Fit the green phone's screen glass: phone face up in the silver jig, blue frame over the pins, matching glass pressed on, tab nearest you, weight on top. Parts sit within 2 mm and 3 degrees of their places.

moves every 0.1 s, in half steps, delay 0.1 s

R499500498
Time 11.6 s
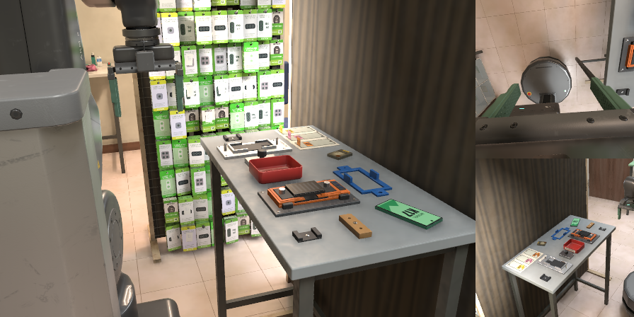C520 R460550458500600500596500527110e452456373

B501501498
B503503493
B507507485
B511511476
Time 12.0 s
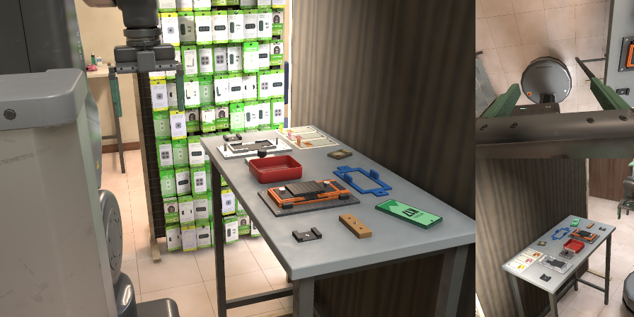C520 R460550459500600500597500525110e451456373

B515514469
B519517462
B522520455
B525523448
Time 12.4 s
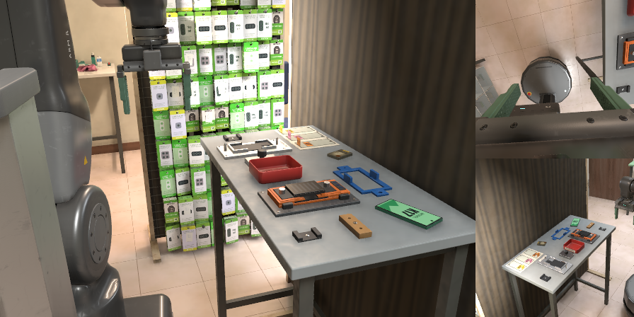C520 R464550463500600500599500516110e447456378

B528525442
B531528437
B534530432
B536531427
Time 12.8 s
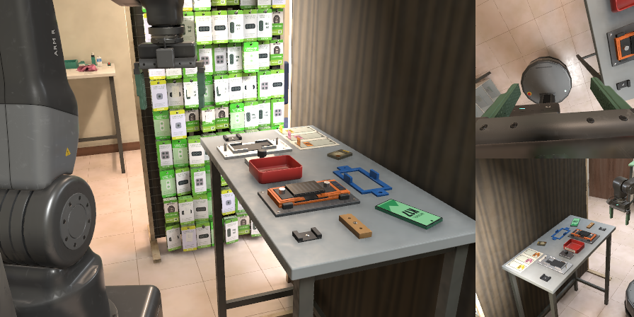C520 R471550469500600500600500498110e440456388

B538532423
B540534420
B541535418
B542536416
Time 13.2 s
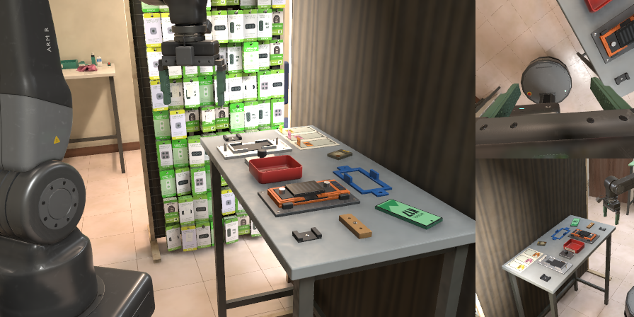C520 R481550476500600500597500475110e433456404

B542536415
B542536415
B542535415
B542535416
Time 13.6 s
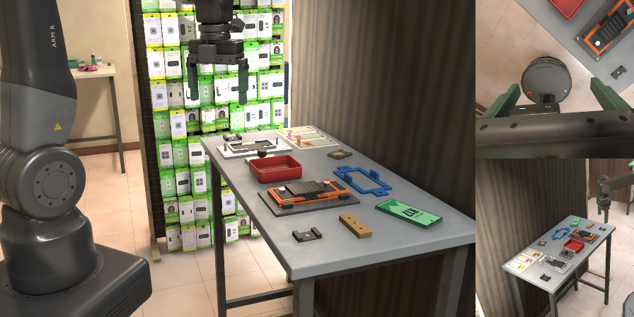C520 R493550480500600500589500455110e430456422

B541535418
B539534421
B537532425
B535531429
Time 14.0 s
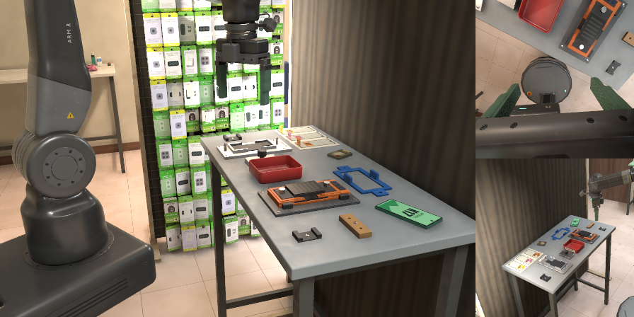C520 R508550481500600500573500432110e431456440

B533529433
B531527437
B528524443
R500498497 B524522450
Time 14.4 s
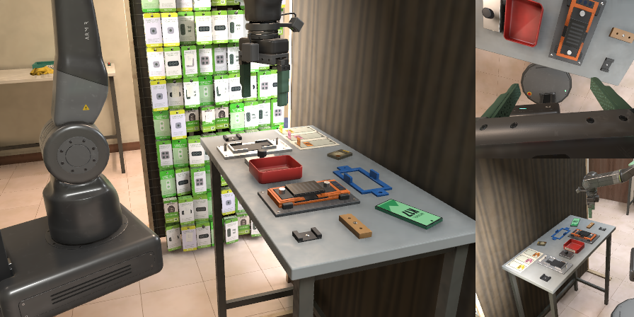C520 R519550479500600500559500419110e436456454

B520519457
B517516464
B514513471
B510510479
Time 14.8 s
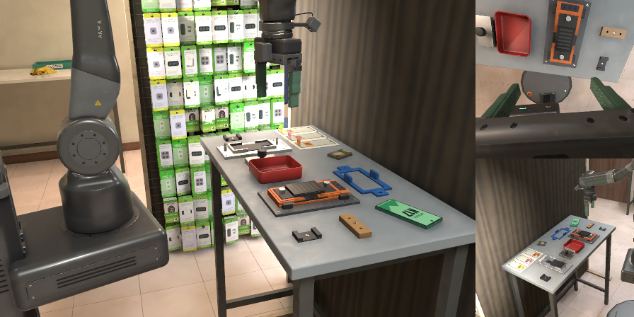C520 R525550476500600500549500413110e440456463

B506506486
B503503494
hold
hold
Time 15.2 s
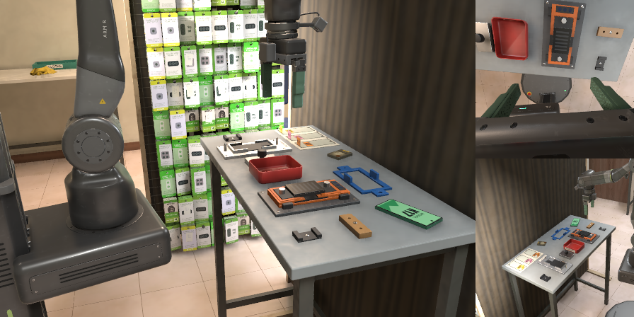C520 R527550476500600500546500411110e442456466

hold
R512508496500508500462
R527518492500518500500
R546532484500530500500
R562542479502540499500
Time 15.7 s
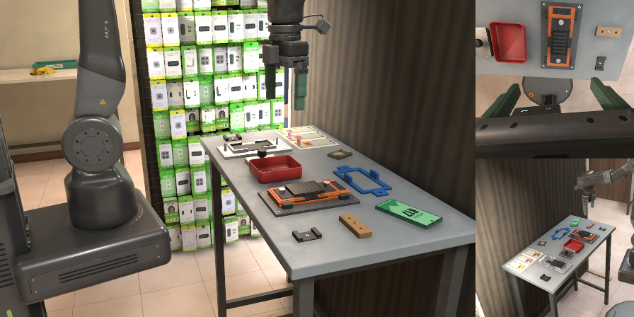C520 R529552475500600500540500408110e445456467

R580552473500550497500
R592560469499558498500
R597566468499564498500
R600566468500564497500
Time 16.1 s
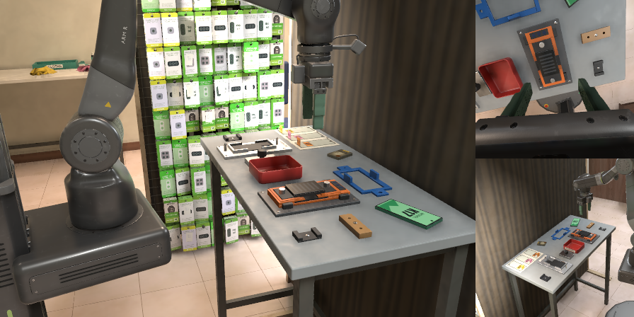C520 R546562469500600500506500400072e463461469

R600564468500564497500
R598564467499564498500
R598566467499564498500
R597566468500564497500
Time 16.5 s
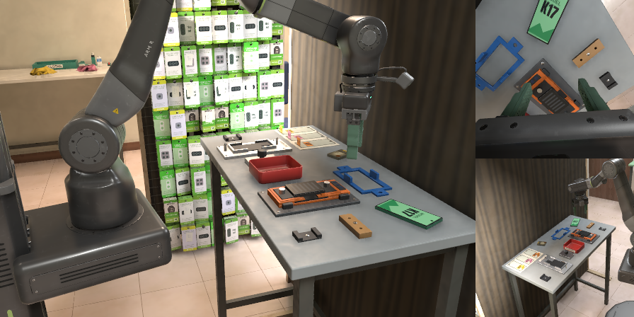C520 R567577462500600500459500409072e486472469

R588562470500558497500
R576560474498548497500
R557560481499534498500
R540560487499520498500
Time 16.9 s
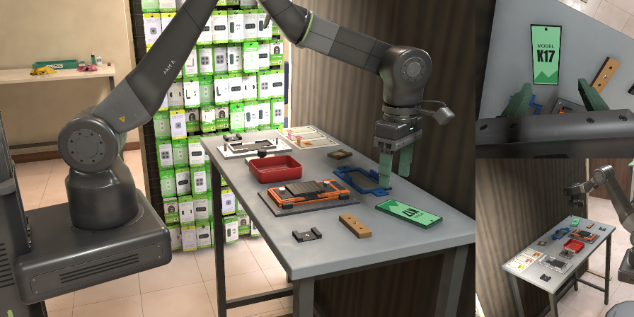C520 R586591455501600499425500433072e505487467

R524548492
R512534499499502498500
R503516500
hold
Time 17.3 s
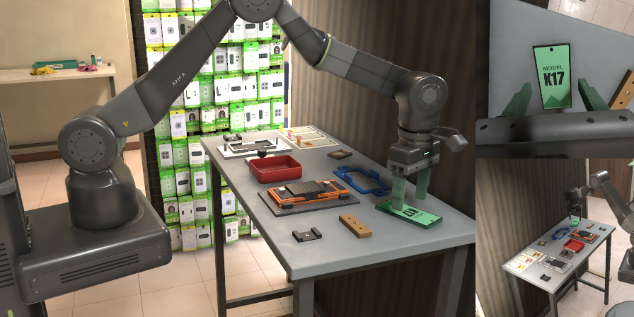C520 R592601453501600498420500441072e513496466

hold
hold
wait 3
R496496501
hold
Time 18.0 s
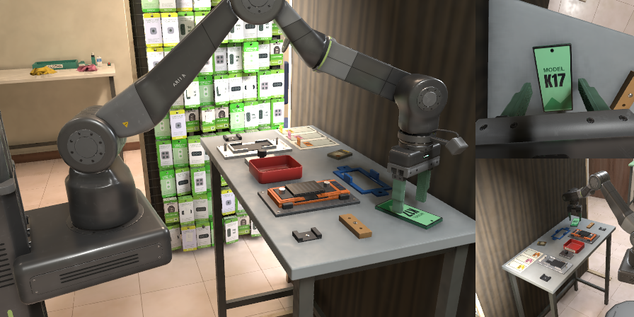C520 R593602453501600498419500441072e513496466

hold
hold
R498508501
R498518501
R497522500
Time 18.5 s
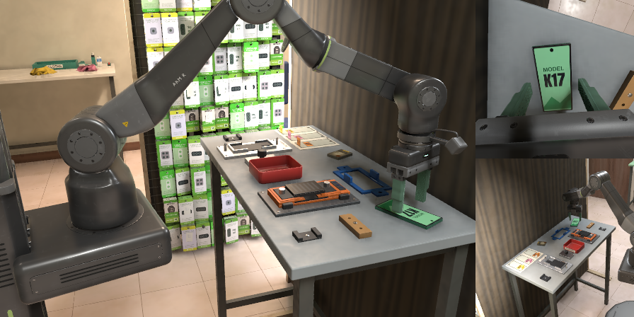C520 R592602453501600498419500441072e513496466

R496520501
R496510501
hold
hold
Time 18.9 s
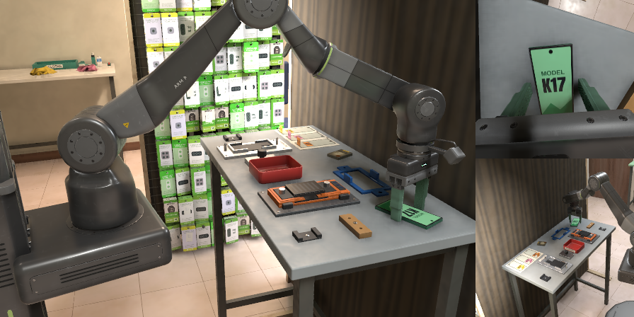C520 R592607453501600498419500441072e514498466

R498498501502500499460
R498498501502500499460
R497498500500500500460
R497498500500500500460
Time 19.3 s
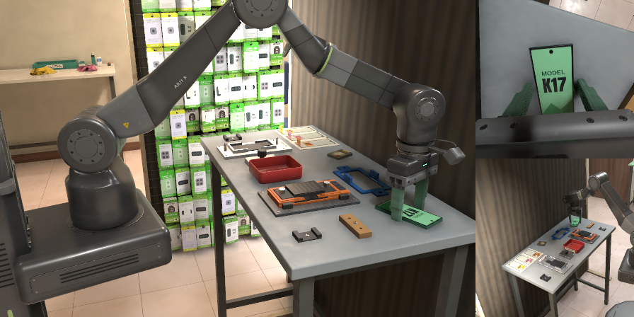C520 R592607453501600499419500441059e514498466

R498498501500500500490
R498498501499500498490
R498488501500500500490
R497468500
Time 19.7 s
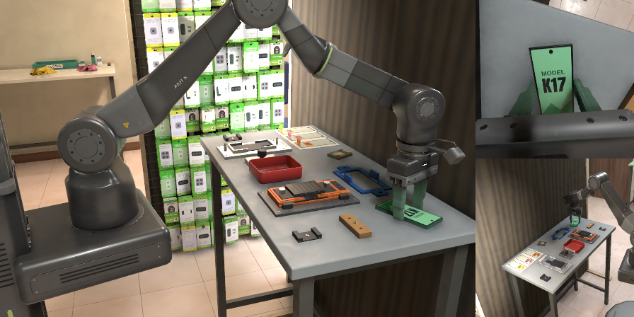C520 R592607453502600499420500441057e514498466

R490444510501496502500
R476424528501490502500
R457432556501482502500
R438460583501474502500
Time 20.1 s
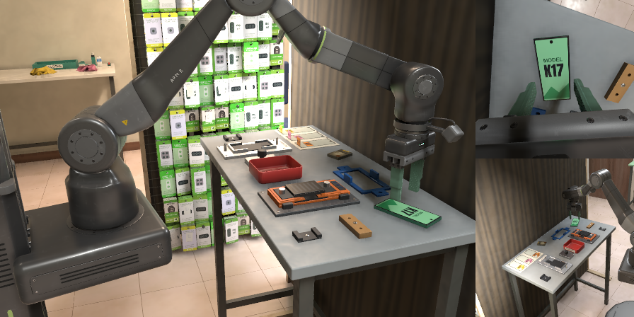C520 R590595457501600500423500437053e510493467

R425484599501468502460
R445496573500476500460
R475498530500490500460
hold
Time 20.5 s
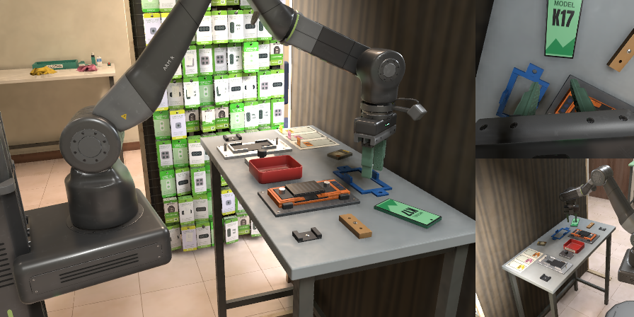C520 R578592473501600500435500424047e500483475

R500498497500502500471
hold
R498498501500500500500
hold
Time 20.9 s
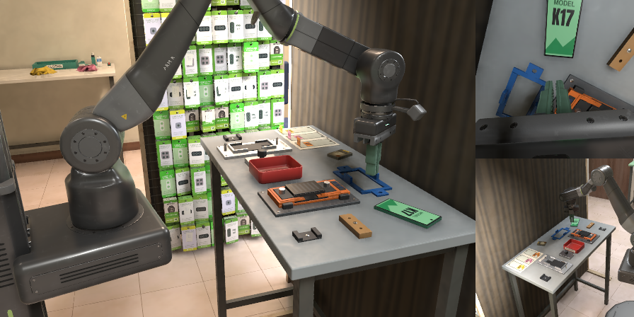C520 R578592473500600500435500424004e499483475

hold
R511498484500506500540
R524498466499510498540
R543502444499516498540
R552508430499522498540
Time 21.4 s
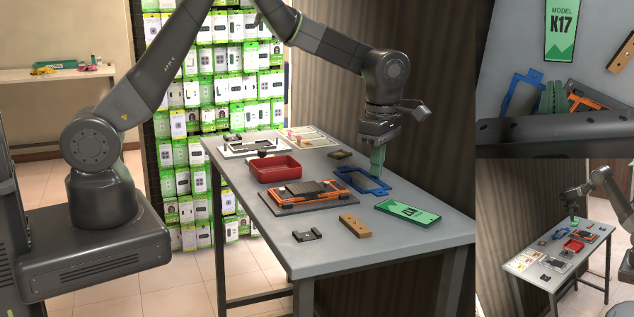C520 R580592470500600499432500426012e501484474

R550526434499520498539
R540542447499512498500
R524544469499506498500
R511534484
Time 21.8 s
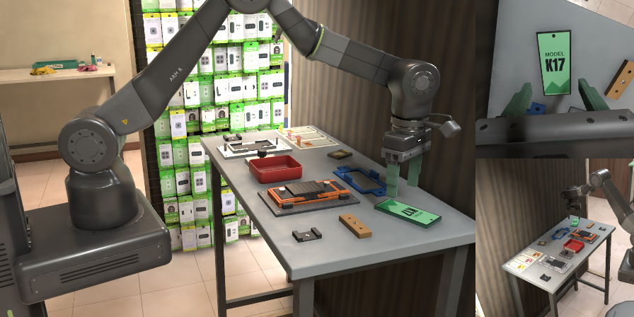C520 R590596458501600499424500435072e510493468

R502516496
hold
hold
R497508500
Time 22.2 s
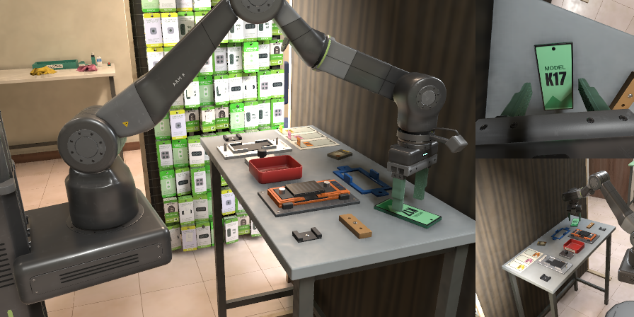C520 R592602455501600499423500437072e513496467

R496520498
R496526498
R496522498500502500500
hold
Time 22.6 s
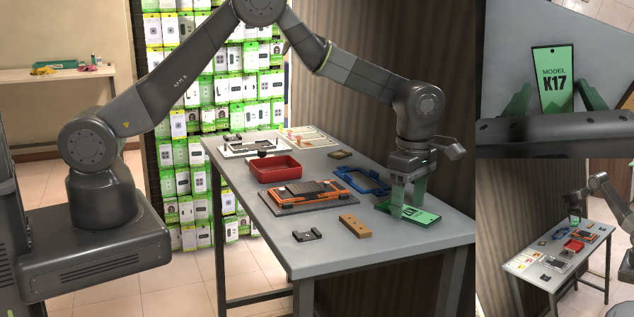C520 R592606454501600499423500437072e514497467

R497502500
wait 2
R498498501499500498460
R498498501499500498460
R497496500500500500460
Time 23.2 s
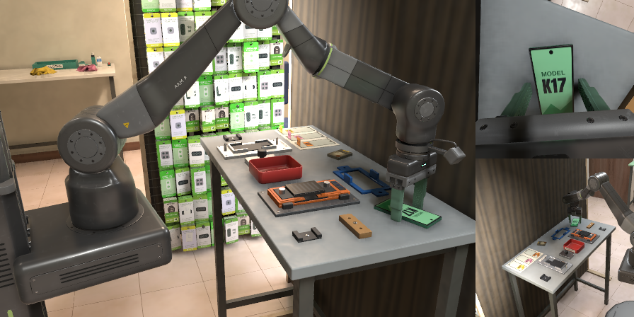C520 R592607454501600498422500437072e514498467

hold
R498498501500500500460
R498498501500500500490
R498486501502500499490
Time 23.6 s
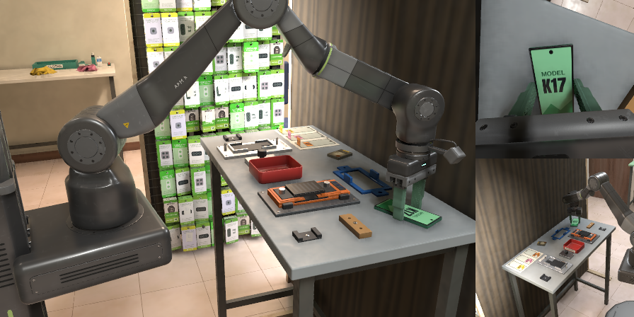C520 R592607454501600498422500437057e514498467

R497464500502500499490
R487438515501496502500
R468422540501488502500
R447434569501478502500
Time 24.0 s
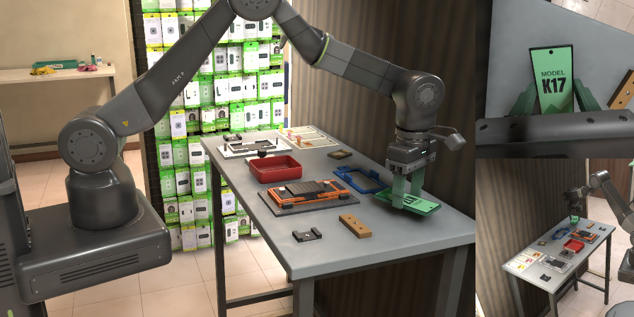C520 R591599456501600499424500436057e512495467

R430462592501470502500
R421488607501466502500
R417496612500466500500
R415498612500466500500
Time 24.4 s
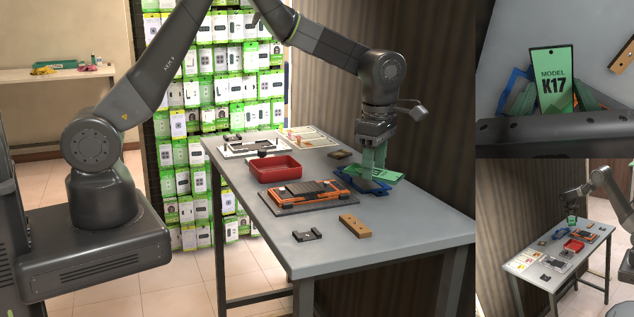C520 R576592476500600500440500420057e500483475

R415498612500464500500
R416498611501464502500
R416498611501466502500
R416498611500466500500
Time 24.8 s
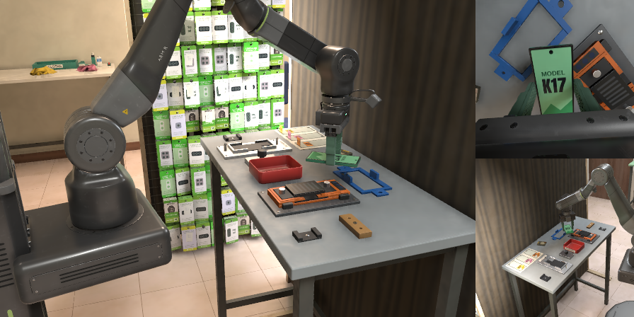C520 R559592500500600500462500407057e488477486

R419498611500464500500
R419498611501464502500
R418498609501466502500
R416498611500466500500
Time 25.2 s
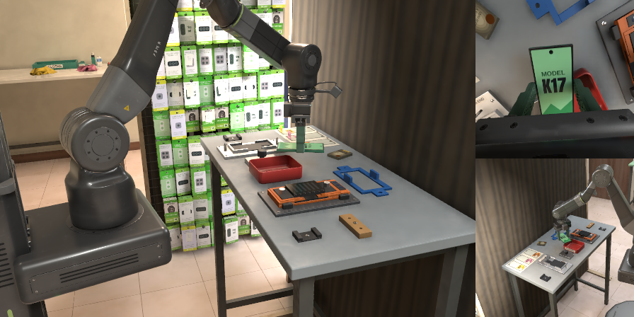C520 R542592524500600500487500401057e478473496

R416498611500466500500
R419498608501466502500
R421500607501466502500
R429506598501470502500
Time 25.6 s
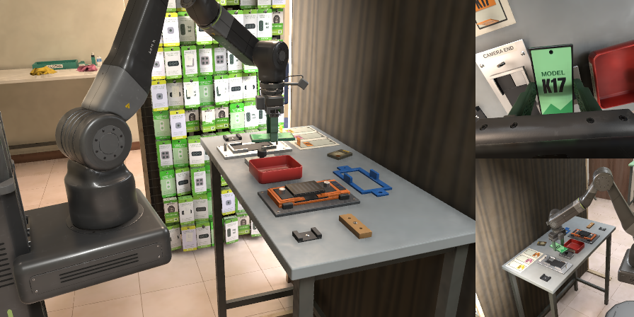C520 R525592547500600499513499401057e468473506

R438518581501476502500
R457528556503484500500
R475532532502492499500
R490524513
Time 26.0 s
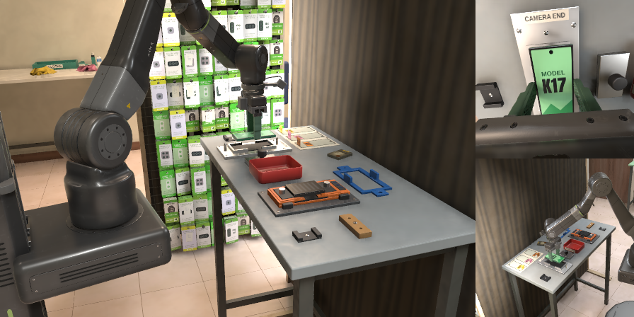C520 R513597563500600500528500404057e463476515

R497510502
hold
R498498497
hold
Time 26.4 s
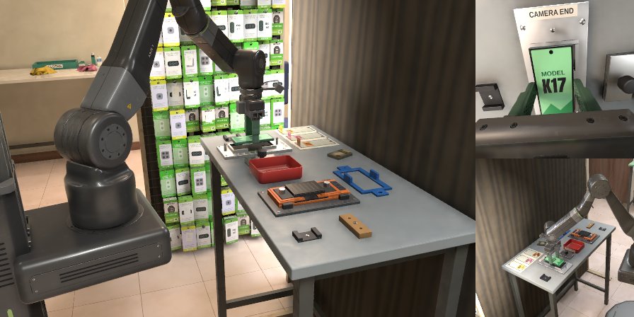C520 R513600565500600500529500404057e463478518

hold
R500498497
R502498496
hold
R501498494
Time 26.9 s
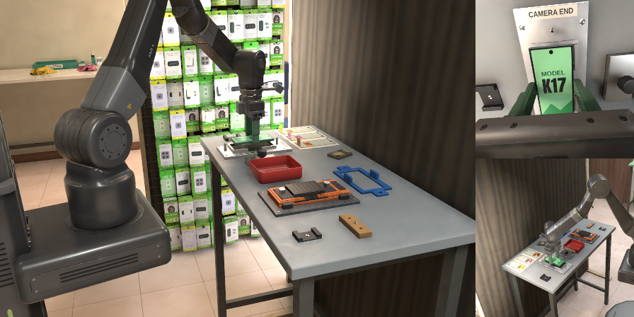C520 R513600564500600500529500404057e463478518

hold
hold
R496506495
R495514494
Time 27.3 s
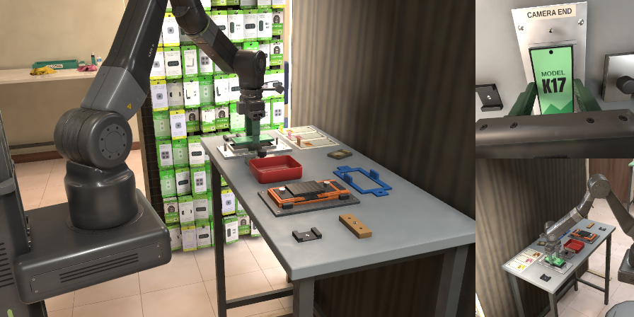C520 R513600564500600500529500404057e464478518

R495516494
R498514497
R499512498
R500510497
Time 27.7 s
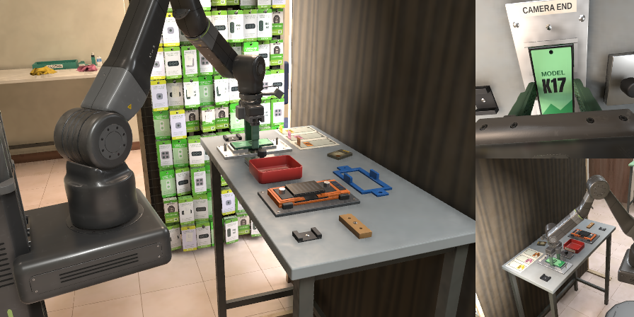C520 R512604563500600500529500404057e464479519

R500506497
hold
hold
R500504497500500500540
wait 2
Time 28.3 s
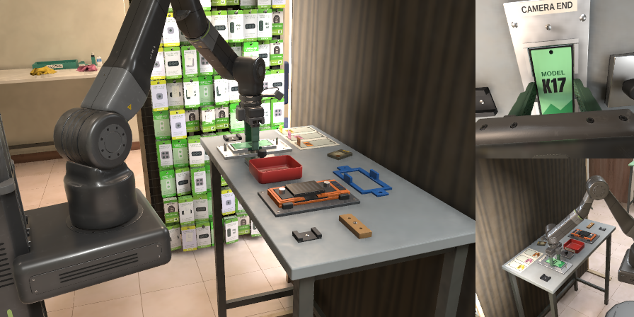C520 R512604563500600500528500404057e465479519

hold
R499500498
hold
R498486497
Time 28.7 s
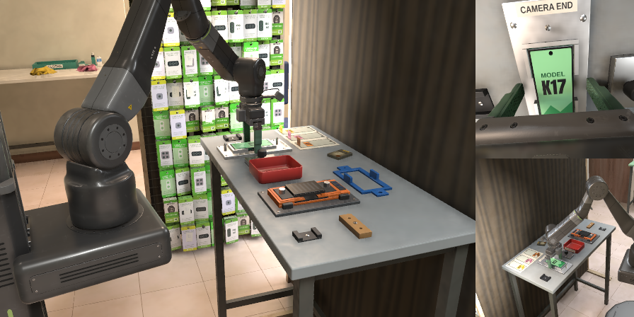C520 R512605563500600500528500404097e465480520

R499468498
R509448488500494500500
R525434473500482500500
R550442454500466500500
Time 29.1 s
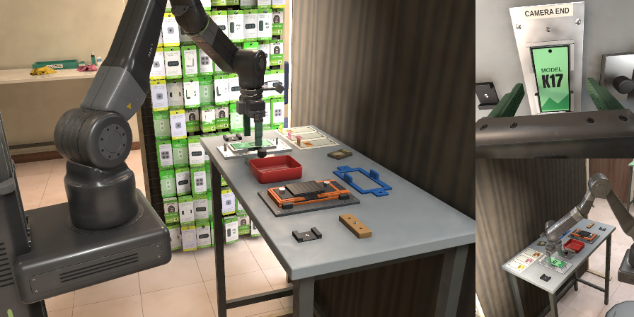C520 R514598562500600500532499405097e464477517

R574468432500452500500
R589490419500442500500
R594498412500438500500
R594498412500436500500
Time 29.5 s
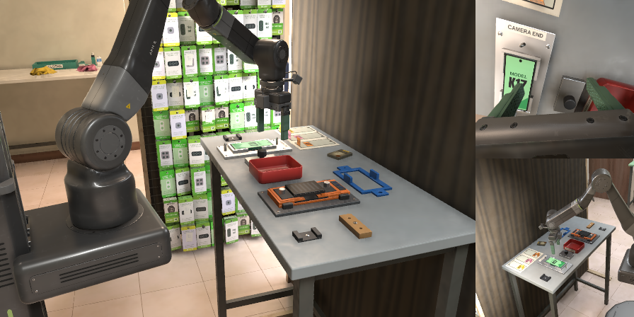C520 R530592548500600500564500423097e469474508

R592498413500436500500
R592500413500438500500
R593500415499438498500
R593498415499436498500
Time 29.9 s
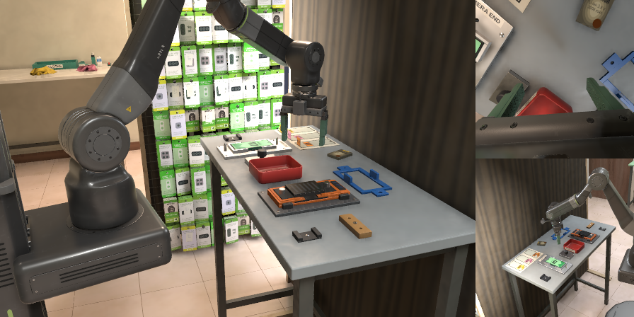C520 R550592529499600501591501459097e480477501

R591498415499436498500
R589498419500440497500
R581500425499444498500
R571506435500452500500
